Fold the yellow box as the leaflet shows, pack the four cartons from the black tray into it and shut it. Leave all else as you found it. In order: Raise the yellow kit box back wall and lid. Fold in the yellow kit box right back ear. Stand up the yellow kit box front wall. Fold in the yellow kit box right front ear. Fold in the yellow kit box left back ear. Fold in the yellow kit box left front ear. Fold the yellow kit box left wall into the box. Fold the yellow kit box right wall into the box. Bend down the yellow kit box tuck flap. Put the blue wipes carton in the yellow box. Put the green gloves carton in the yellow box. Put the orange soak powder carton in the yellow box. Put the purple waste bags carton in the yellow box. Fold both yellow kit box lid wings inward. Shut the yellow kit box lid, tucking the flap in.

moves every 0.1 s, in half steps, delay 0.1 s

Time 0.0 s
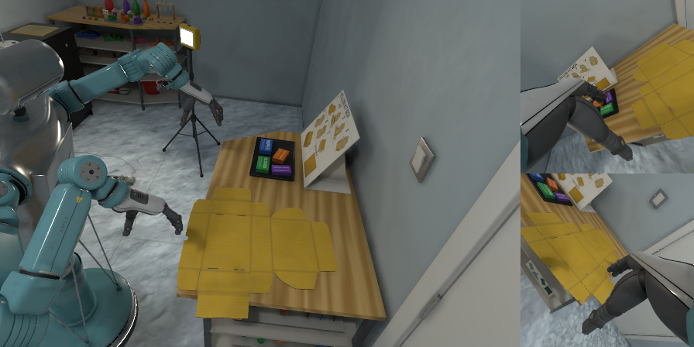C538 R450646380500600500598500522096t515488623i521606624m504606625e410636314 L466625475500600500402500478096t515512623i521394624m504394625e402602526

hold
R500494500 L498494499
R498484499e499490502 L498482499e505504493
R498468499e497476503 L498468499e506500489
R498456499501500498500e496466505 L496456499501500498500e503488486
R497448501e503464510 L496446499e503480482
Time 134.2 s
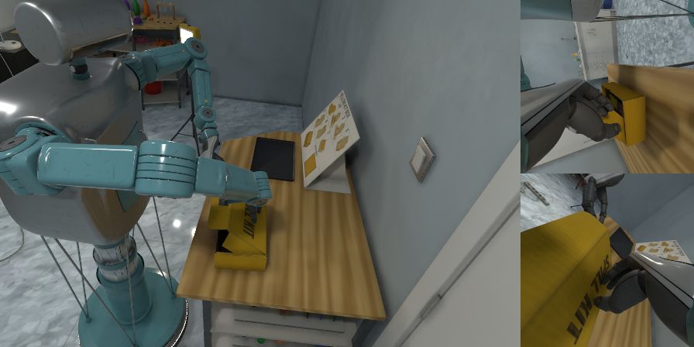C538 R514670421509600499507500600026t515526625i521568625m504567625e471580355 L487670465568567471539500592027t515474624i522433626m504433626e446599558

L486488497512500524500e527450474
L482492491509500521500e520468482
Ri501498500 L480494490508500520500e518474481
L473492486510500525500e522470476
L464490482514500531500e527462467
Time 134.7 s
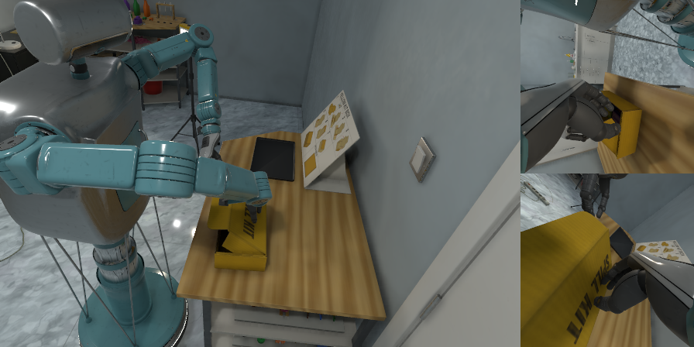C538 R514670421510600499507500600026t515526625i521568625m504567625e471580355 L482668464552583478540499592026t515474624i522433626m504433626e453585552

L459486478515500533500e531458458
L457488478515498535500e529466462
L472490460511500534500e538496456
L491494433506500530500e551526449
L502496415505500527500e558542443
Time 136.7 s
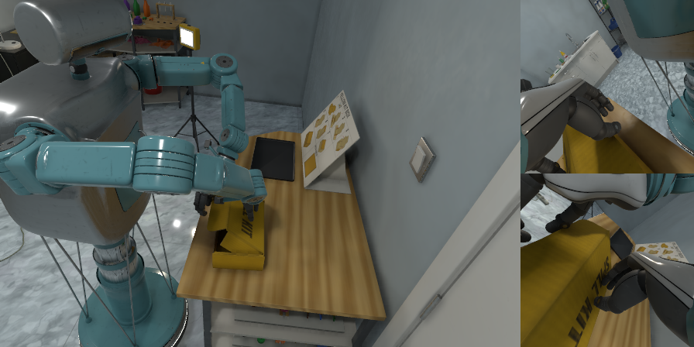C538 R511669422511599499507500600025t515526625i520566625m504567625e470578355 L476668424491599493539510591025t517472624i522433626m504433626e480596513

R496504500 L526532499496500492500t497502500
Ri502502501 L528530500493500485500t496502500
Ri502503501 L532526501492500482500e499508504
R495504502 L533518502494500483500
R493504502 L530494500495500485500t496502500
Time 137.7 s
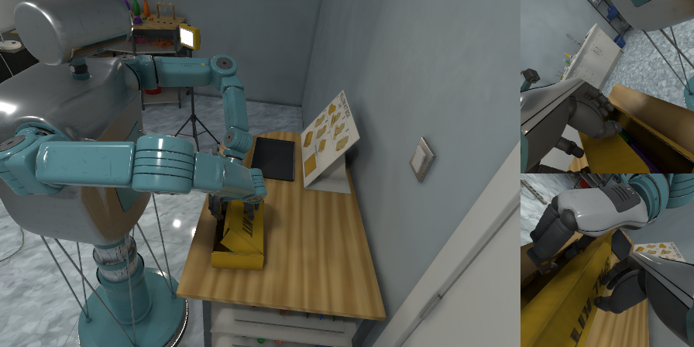C538 R512668422512599500508499600025t515526625i521566625m504567625e470577355 L488670424511598485541510591025t517473625i522433626m504433626e479598515

Ri502504502
Lt493503500
R487518500i502505502 L503494499500500496500t492503499
R480522501 L494504500497498486500
R471524502497496503500i503506501 L482512502491498478500e500458496
R471526502 L482512502491498478500t492502500e500454494
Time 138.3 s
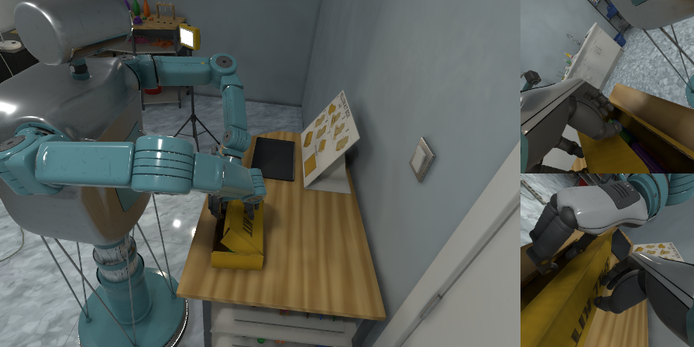C538 R511668423512599501508499600025t515526625i520566625m504567625e470577355 L488671424514598484541509591026t517474624i522433626m504433626e479596516

R478524500i503505501 L490512503492498480500e501466485
R484522498 L491514501493500485500e502482490
R485522499 L487514500493504485500e496532522
R485526501 L485518501492502482500e486586548
R485528501 L490516503489500477500t495499499e475604555
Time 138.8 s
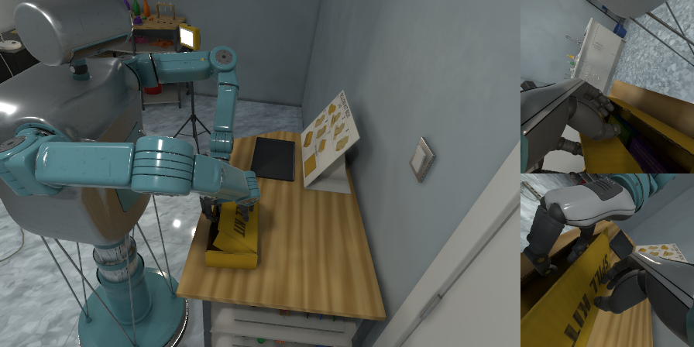C538 R508671423511599501507499600026t515526625i522569626m504567625e470578355 L484675424530592477542509590028t513476625i522433626m504433626e479593516

R484530498i501503501 L493514502490500475500t496499499
L497506501494500481500t496499499
R489524496495496502500 Lt496499499
hold
L500496500
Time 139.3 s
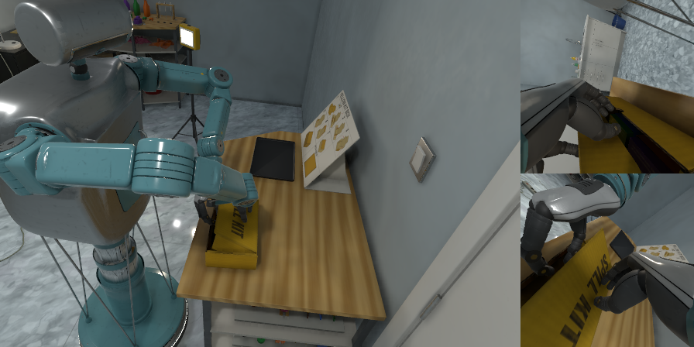C538 R507672423512599501507498600026t515526625i521567625m504567625e470579354 L483679424544585471543509590027t515474624i522433626m504433626e474612526

L500496500501500498500
L501494498505490504500
L504492495509476510500t494499500
R489524496 L502492494512468513500
L500492496514466514500t493500500
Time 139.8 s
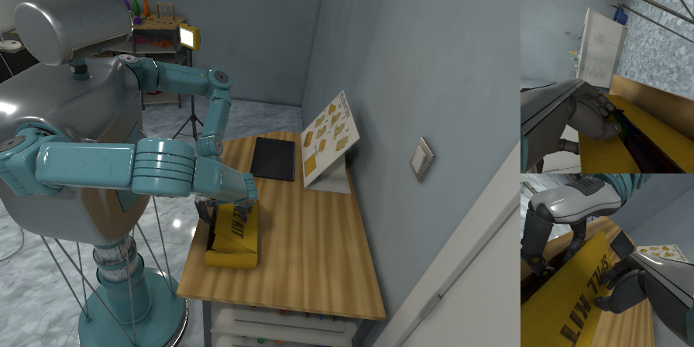C538 R507672423512599501507498600026t515526625i521567625m504567625e470579354 L483679424543587477535508593026t516474624i522433626m504433626e474615525

R490522498 L493496495514466514500
L489500494512466513500
R492518499 L486504497509476510500t498501500m500500499
R492518499 L485506499t502501500
R492516499 L491506501t505500500m500501499
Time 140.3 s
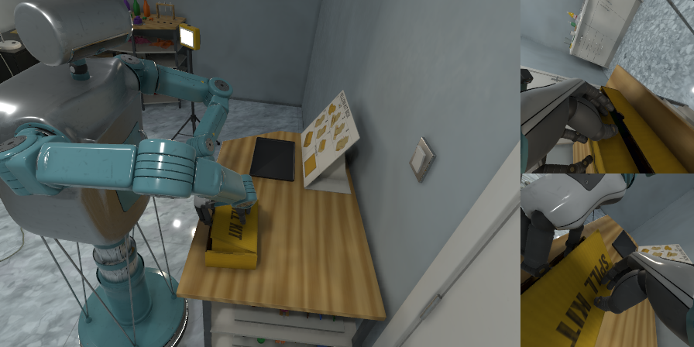C538 R506674423511599500506499600026t515526625i521568626m504567625e470579355 L481678423535594498506500600026t510473624i522433626m504432626e474620519

Ri501502500 Lt505500500
R494512498
hold
Ri501501501 L499500502
R492516499 L484494513501502498500
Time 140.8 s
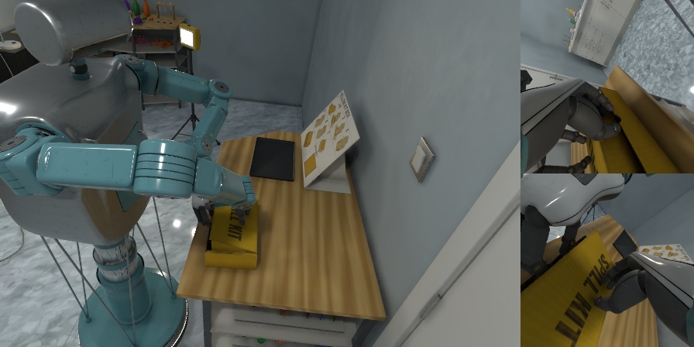C538 R505675423511599500506499600026t515526625i521569625m504567625e470580355 L479679423535594499506499600026t515474624i522433626m505432625e474621519

R487520500i501500501 L465486532499504497500
R487524500i501500500 L464482551500508496500m499502499
R489524500 L474486565498514493500m499501500e475474567
R494524500 L485488569499516491500
R496526499i500499500 L489488570499516491500m500499501
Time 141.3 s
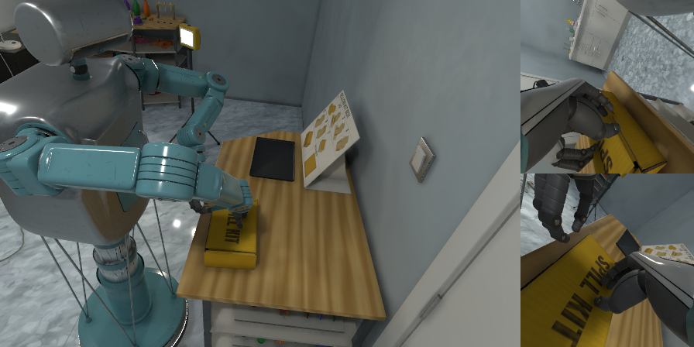C538 R503679423511599499506500600026t515526625i522568626m504567625e471581355 L473675435539592495513500599025t515474624i522433626m504433625e470618529

R498526499 L489488570499516491500
R497528497 L489490570499514491500
R498530495 L493494547500510494500
Rt501501500i500502501 L500498517
L504500501
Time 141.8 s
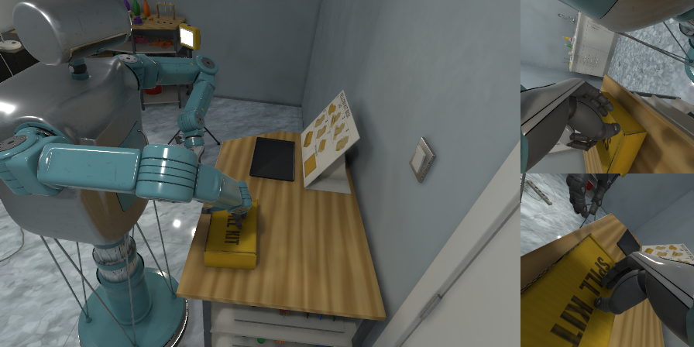C538 R503680424511599500506500600026t514525624i521566625m504567625e471583356 L470672450546588489524499597026t515474624i522433625m504433626e458611547

Rt502502500
R498528495t502500500i500505501m500502501 L504500501t500502500i500498500m500498500
R498498493t502493500i500511501m500508501 L515496518499504497500t500507500i500493500m500493500
R498460489t502486499i500519500m500513500 L526490540498508495500t500513500i500487500m500488500
R494436470t501483500i500522499m500515500 L532486552496510492500t500515500i500485500m500485500
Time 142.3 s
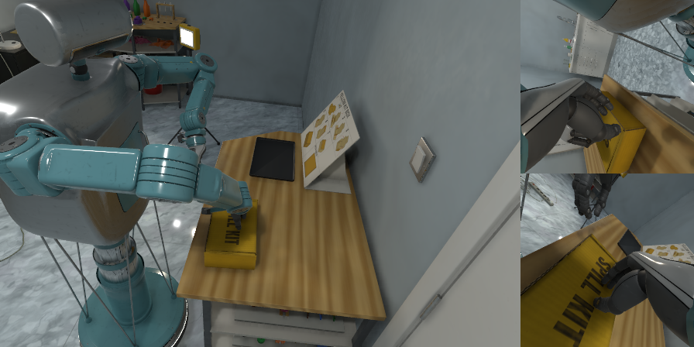C538 R503679422510599499506500600035t516522624i521573626m504572626e471582356 L472671453546588488527499596034t515477624i522429626m504429626e457609549

R488436442t499489500i500510499 L531484554497512490500
R484454422t499495500i500501500 L534486553497512490500
R484466413 L535486554496512492500
R482470412 L535486556496512492500e454480526
R482470412i500499500e448492421 L533486555497512490500e450504526
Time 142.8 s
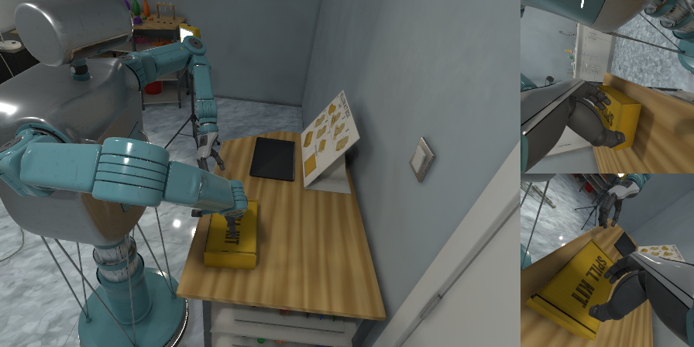C538 R499665405511599499506500600060t515509624i521585625m504585626e462571341 L481667467551583480537500593060t515490624i522416626m504416626e445597559

R480472411e442504416 L531486554497512490500e450514524
R481472414e436514419 L532486552499512491500e457512518
R488482442e456514445 L522490534498508493500e476506512
R496492477e482506480 L508496514499504497500e490500503
hold
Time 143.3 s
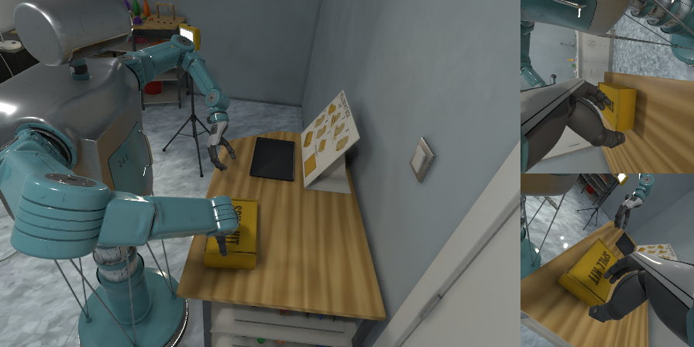C538 R495659385511599499506500600060t515509624i521584625m504585626e448572321 L488664478555579473545499590060t515490624i522416626m504416626e434599564

hold
hold
hold
hold
L499502497
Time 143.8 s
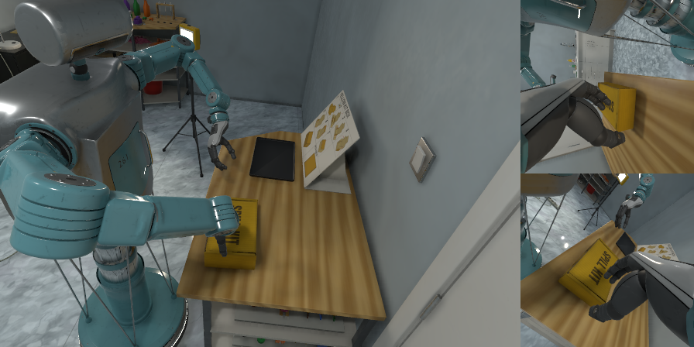C538 R495658385511599499506501600060t515509624i521584625m504585626e447572321 L488664479555579473545499589060t515490624i522416626m504416626e434599564

hold
hold
hold
hold
hold
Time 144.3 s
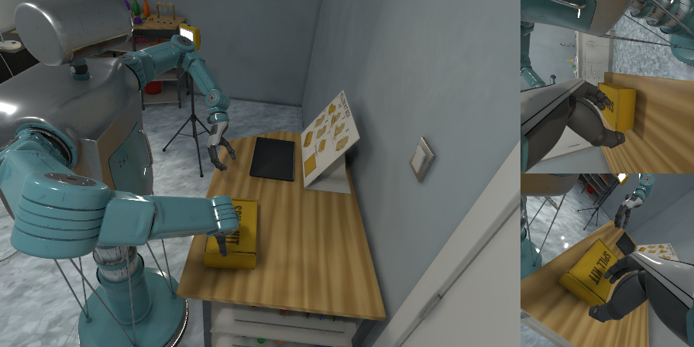C538 R495659385511599499506501600060t515509624i521584625m504585626e447572321 L488664478555579473545499589060t515490624i522416626m504416626e434599564

hold
hold
hold
hold
hold
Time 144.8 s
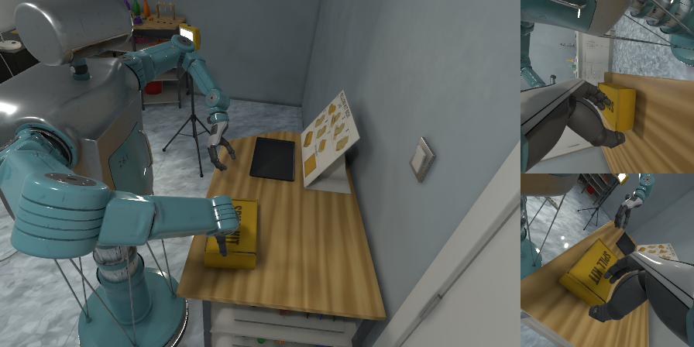C538 R495659385511599499506501600060t515509624i521584625m504585626e447572321 L488664478555579473545499589060t515490624i522416626m504416626e434599564

done
